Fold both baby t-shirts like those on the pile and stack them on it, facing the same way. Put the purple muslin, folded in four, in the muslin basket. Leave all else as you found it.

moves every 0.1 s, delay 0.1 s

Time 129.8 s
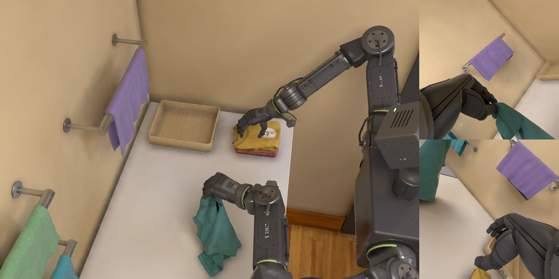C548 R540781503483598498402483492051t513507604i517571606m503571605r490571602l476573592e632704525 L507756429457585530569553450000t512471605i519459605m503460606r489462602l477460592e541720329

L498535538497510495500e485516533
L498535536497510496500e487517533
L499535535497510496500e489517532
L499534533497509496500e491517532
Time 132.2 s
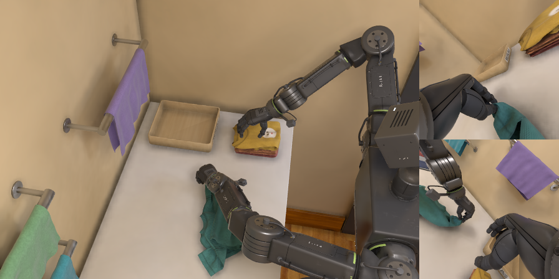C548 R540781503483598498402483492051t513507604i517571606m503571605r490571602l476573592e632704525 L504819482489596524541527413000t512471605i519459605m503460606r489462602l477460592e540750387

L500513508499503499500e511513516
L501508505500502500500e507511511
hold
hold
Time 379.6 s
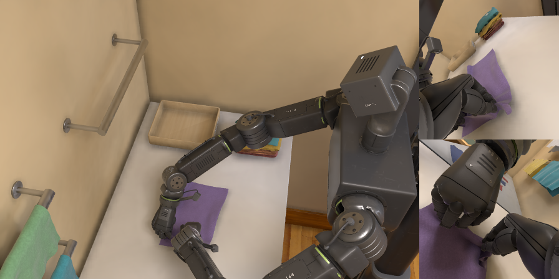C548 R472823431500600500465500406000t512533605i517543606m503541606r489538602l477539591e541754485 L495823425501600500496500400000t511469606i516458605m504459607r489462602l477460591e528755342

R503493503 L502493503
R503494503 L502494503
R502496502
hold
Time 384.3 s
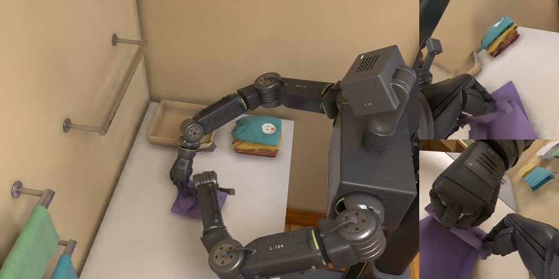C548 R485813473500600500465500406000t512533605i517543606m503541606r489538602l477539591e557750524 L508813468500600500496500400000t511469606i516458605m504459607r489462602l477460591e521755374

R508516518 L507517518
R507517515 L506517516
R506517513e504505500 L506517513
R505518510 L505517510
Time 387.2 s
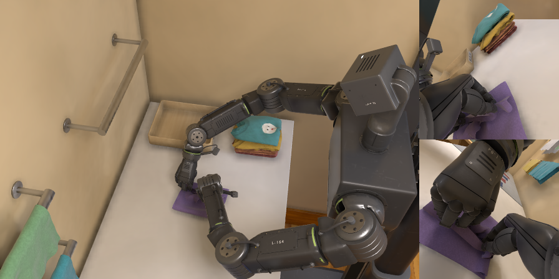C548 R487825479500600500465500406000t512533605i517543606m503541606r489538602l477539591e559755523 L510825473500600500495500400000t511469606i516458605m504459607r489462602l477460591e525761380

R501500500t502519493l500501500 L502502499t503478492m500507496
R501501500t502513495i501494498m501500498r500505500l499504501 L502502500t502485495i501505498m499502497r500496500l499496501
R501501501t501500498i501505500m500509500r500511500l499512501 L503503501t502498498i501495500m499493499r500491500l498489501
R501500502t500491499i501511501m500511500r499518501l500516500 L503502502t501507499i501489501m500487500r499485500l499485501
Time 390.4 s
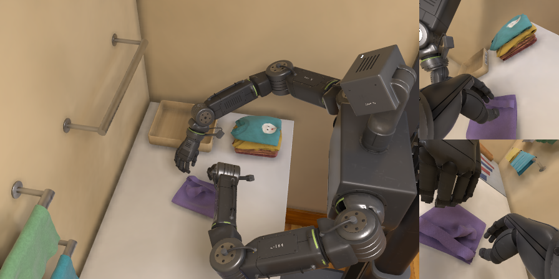C548 R488808489500600501442501418020t512523604i518556606m503555605r490555602l477558592e566744535 L516805467500600501524501403020t512477605i517445605m503444605r489444602l477442591e521755369

R498491490500506500500 L501486468499493500500
R499495494500503500500 L501493483
hold
hold
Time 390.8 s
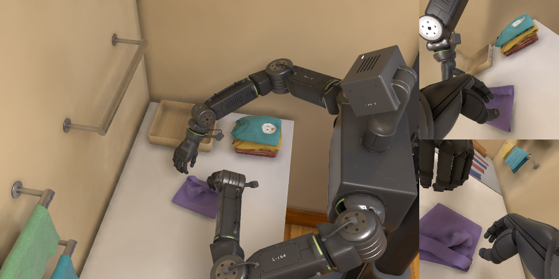C548 R487806486500600500438501422020t512523604i518556606m503555605r490555602l477558592e565743535 L516801459500600500530500405020t512477605i517445605m503444605r489444602l477442591e522754361

hold
R502500500500498501500t500497500i500502500m500503500r500503500l500503500 L501500504500503500500t500502500i500497500m500498500r500498500l500498500
R504501502500496501500t500492500i500508500m500508500r500509500l500508500 L501501509500506500500t500508500i500492500m500492500r500492500l500492500
R505503503500495500500t500491500i500509500m500509500r500510500l500509500 L501503515500509500500t500509500i500491500m500491500r500490500l500491500
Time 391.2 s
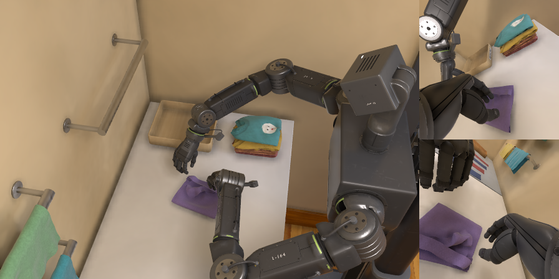C548 R487806486500600500439500421026t512520604i518559606m503559605r490559602l477561592e565744535 L516802460500600500527500404025t512480605i517441605m503441605r489441602l477439592e521754363

R505505504500494500500t500493500 L500506517500511500500r500493500
R505508504500492500500m500503500 L500509518500512500500i500497500
R506510503500491500500 L500512518500513500500
R507512503500491500500 L500515517501513500500
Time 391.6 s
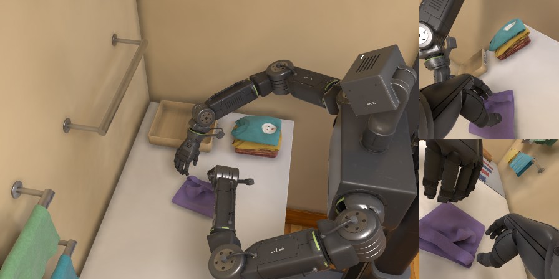C548 R489809488500600500447500415039t512514604i518565606m503565605r490566602l477567592e566745535 L516805467500600499513499401038t512486605i517435605m503435605r489434602l477433591e520753370

R507513502500491500500 L499517517501513500500
R506514502500492500500 L498519515501513500500
R506516501500492500500 L498520514500513500500e502502522
R506517501500493500500e496507494 L497523512500513501500e504504521
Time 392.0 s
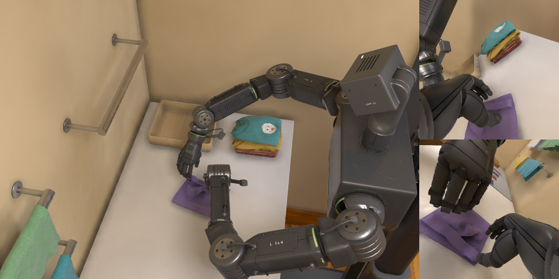C548 R491814489500600500456500410039t512513604i518565606m503565605r490566602l477567592e566749533 L515812473501600500497500400039t512486605i517435605m503435605r489434602l477433591e521754377

R505518501500494500500 L497524510500512501500e506507521
R505517500500495500500 L498525507501511500500e508510519
R504516500501496500500 L498523505501509500500
R503511499 L499515503
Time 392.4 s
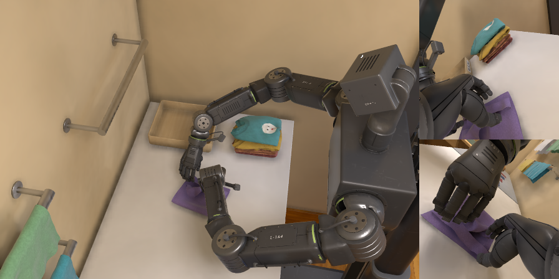C548 R492821490500600500462500408039t512513604i518565606m503565605r490566602l477567592e565751531 L514820476501600500483500401039t512486605i517435605m503435605r489434602l477433591e523757384

R502505499
hold
R501499499500500501500
hold
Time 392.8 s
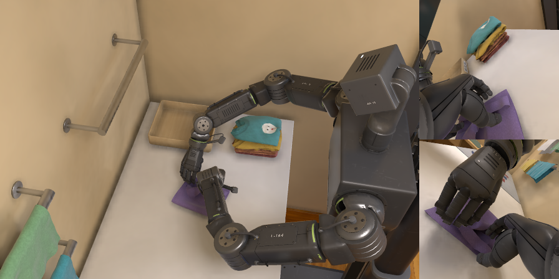C548 R492822490500600500463500407039t512513604i518565606m503565605r490566602l477567592e565752531 L514822477500600500481500402039t512486605i517435605m503435605r489434602l477433591e524758385

hold
R501502499 L500503498
R501506499 L500506498
R500508498500499500500 L500509498
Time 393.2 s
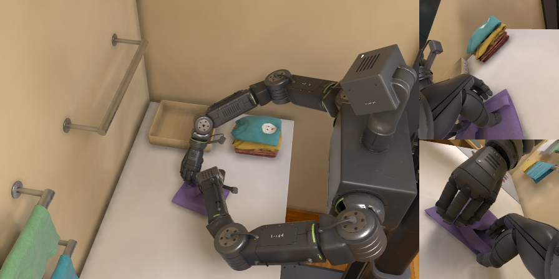C548 R492823490499600500463500407039t512513604i518565606m503565605r490566602l477567592e565752531 L514823477500600500481500402039t512486605i517435605m503435605r489434602l477433591e524758385

R500508498 L500508498
R501507499 L501507499
R501506499 L501506499
R501504499 L501505499
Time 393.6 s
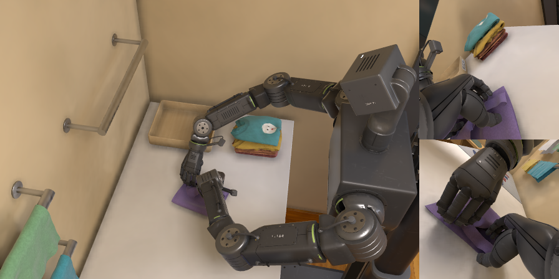C548 R492826490500600500464500407039t512513604i518565606m503565605r490566602l477567592e565754529 L513826477500600500481500402039t512486605i517435605m503435605r489434602l477433591e525760386

R501503499 L501503499
R501501500 L501501500
R502500501500500499500 L502500501
R503499504 L503499504
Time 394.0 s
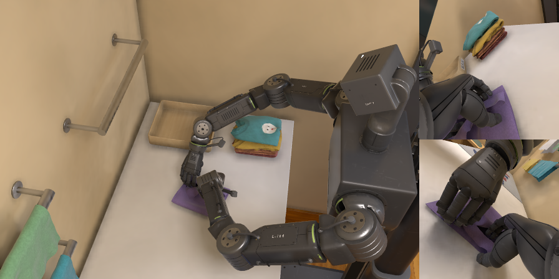C548 R492827490500600500464500407039t512513604i518565606m503565605r490566602l477567592e565754529 L513827477500600500481500402039t512486605i517435605m503435605r489434602l477433591e526761386

R504499506 L504499506
R505499509 L504499508
R505499510 L505499510
R506499510 L505499511
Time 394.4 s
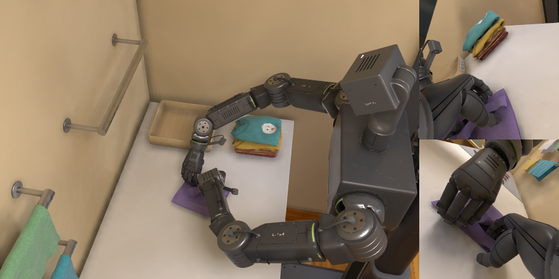C548 R493827493500600499464500407039t512513604i518565606m503565605r490566602l477567592e566754530 L515827480500600500481500402039t512486605i517435605m503435605r489434602l477433591e527761389

R506499510 L505499510
R505499510 L505499510
R505499510 L505499509
R505498510 L505499509
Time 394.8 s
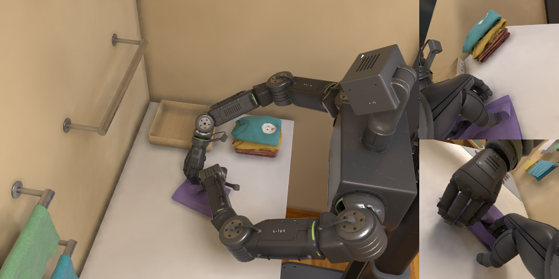C548 R495827497500600500464500407039t512513604i518565606m503565605r490566602l477567592e568754531 L516827484500600500481500402039t512486605i517435605m503435605r489434602l477433591e528761393

R505498509 L506498509
R505497509 L506498510
R505497509 L506497510
R505497510 L505497510
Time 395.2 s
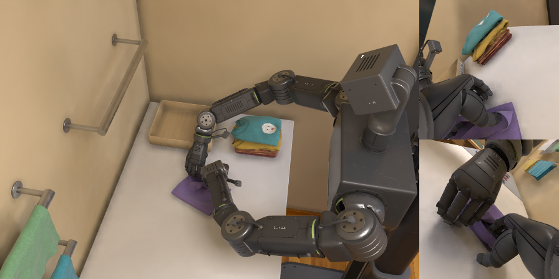C548 R496827501500600499464500407039t512513604i518565606m503565605r490566602l477567592e570754533 L518827488500600500481500402039t512486605i517435605m503435605r489434602l477433591e529761397

R505498510 L505497509
R504498507 L504498506
hold
hold
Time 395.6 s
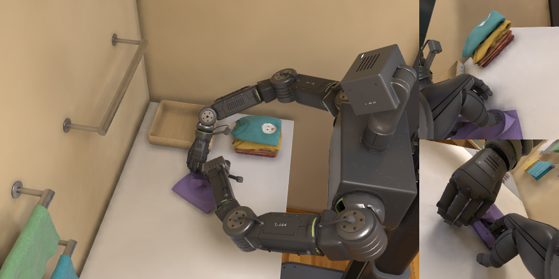C548 R498826504500600499464500407039t512513604i518565606m503565605r490566602l477567592e571753534 L519827491500600500481500402039t512486605i517435605m503435605r489434602l477433591e530761399

hold
R501493499t500504500i500497500m500497500r500497500l500498500 L501494498
R501487498t500503500i500498500m500499500r500493500l500494500 L501488498
R501482498501500501500t501508499i500496499m500498499l500494500e501489507 L501483498
R501479498t500503500i500497500m500497500r500498500l500498500 L502480497e491489495
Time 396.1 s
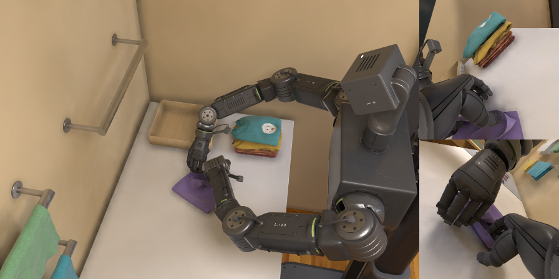C548 R498824504500600500464500407034t512516604i518563606m503564605r490561602l477563592e571751536 L519824491500600500481500402039t512486605i517435605m503435605r489434602l477433591e529759398

R501479498t500504500i500497500m500498500r500497500l500497500 L502478495
R501479497500501500500t500499500i500499500r500501500l500501500 L502477493500499500500
R500481495500502500500t500502500i500498500r500498500l500498500 L502476490500493500500
R499481493500504500500t500498500i500501500m500499500r500502500l500502500 L502475485500487500500
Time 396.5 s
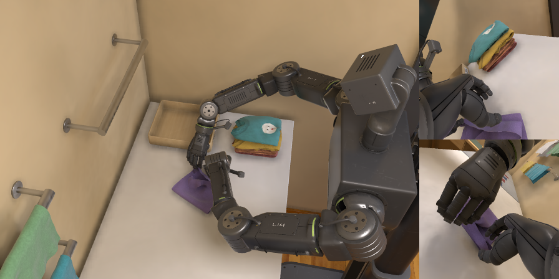C548 R498817503500600500463500407028t513520604i518560605m503561605r490559602l477561592e573747538 L519817489500600500482500402039t512486605i517435605m503435605r489434602l477433591e525755394

R497483489500505500500i500501500r500501500 L502475478500483500500
R495485485500506500500i500501500 L502475471500481500500
R493486481500506500500 L502477464500481500500
R492487478500506500500 L501478459500481500500
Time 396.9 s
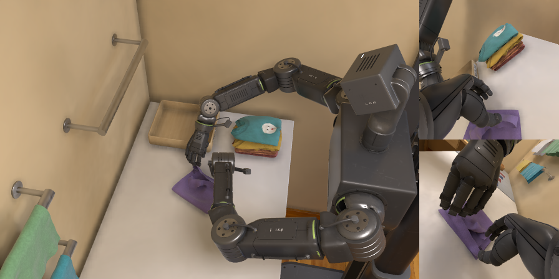C548 R496811500500600501457500410029t513518604i518560605m503561605r490560602l477562592e572745539 L519808481499600500503500400039t512486605i517435605m503435605r489434602l477433591e520752382

R491490477500505500500 L501479456500482500500
R491492477500505500500 L500481455500483500500e497495458
R491494478500504500500 L501483457500485499500
R492495480500504500500 L501486462499488499500
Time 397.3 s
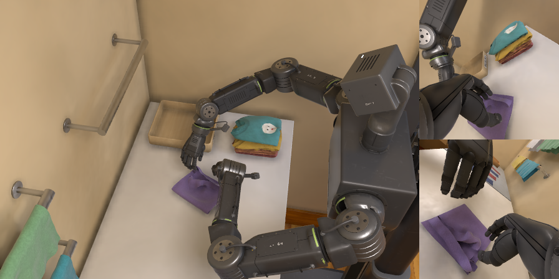C548 R493808492500600501451501413030t513518604i518560605m503561605r490560602l477562592e569745537 L520801466499600501524501403039t512486605i517435605m503435605r489434602l477433591e519751367

R495497487 L501491475499492499500
R498498493
L501499496
hold
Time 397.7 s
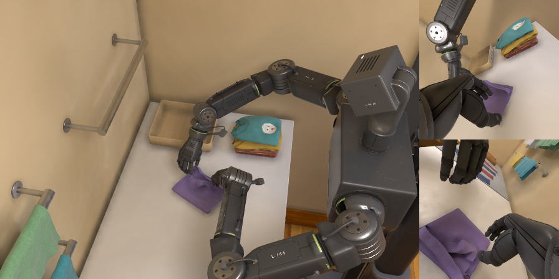C548 R491807488500600501449501414030t513518604i518560605m503561605r490560602l477562592e567745536 L520798458500600500533500406039t512486605i517435605m503435605r489434602l477433591e520750361

hold
R503501499t500497500i500503500m500503500r500504500l500504500 L495503498502502501500t500496500i500503500m500502500r500503500l500504500
R504502498500499500500t500491500i500509500m500509500r500510500l500509500 L490506497504503501500t500490500i500508500m500508500r500508500l500509500
R505504498501498500500t500486500i500514500m500514500r500513500l500513499 L485510497506504502500t500487500i500512500m500511500r500512500l500513500
